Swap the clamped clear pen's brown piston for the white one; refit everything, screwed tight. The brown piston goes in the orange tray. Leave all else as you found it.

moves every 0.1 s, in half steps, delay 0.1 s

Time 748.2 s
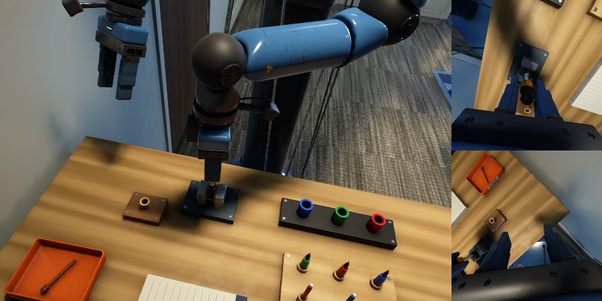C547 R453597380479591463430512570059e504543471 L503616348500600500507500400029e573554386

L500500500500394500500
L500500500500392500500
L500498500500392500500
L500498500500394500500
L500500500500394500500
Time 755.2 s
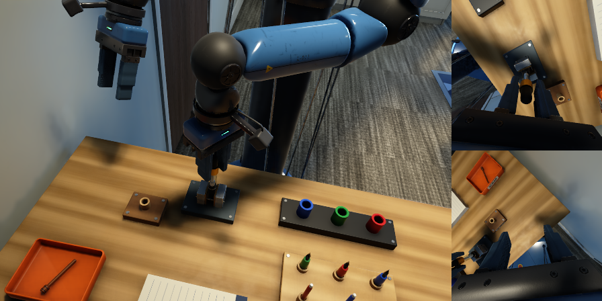C547 R453597380479591463430512570059e504543471 L503616348500600500432500427029e573554386

L500500500500394500500
L500500500500394500500
L501500502500392500500
L501498502500392500500
L500498500500394500500
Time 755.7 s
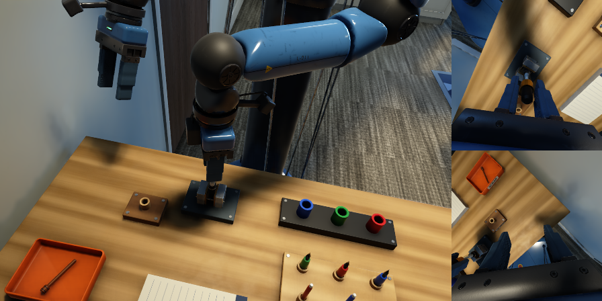C547 R453597380479591463430512570059e504543471 L503616348500600500528500404029e573554386

L500500500500394500500
L500500500500392500500
L500500500501392502500
L500500500501394502500
L500500500500394500500
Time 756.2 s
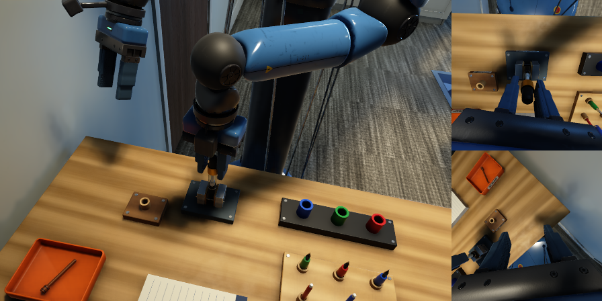C547 R453597380479591463430512570059e504543471 L503616348500600500596500474029e573554386

L500500500500392500500
L500500500500392500500
L500500500500394500500
L500498500500394500500
L500498500500392500500
